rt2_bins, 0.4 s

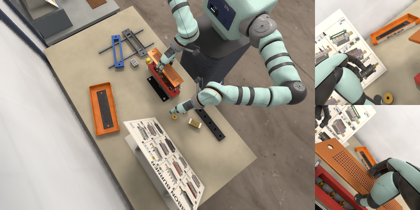R 508 116 195, 7 0 -100, 100 4 7, 31, tips 12 17 104, 18 63 105, 3 59 105. L 551 304 148, 0 -23 -97, -100 0 0, 39, tips 13 -4 96, 13 -75 98, 5 -36 63. Base. Camera 780 454 940, -18 -26 -95, -85 53 2

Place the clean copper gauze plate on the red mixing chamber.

0 128 128 128 128 128 128 205 129 128 128 128 128 128 128 128 128 128 128 128 128 128 128 0 128 138 132 131 120 132 127 89 156 128 128 128
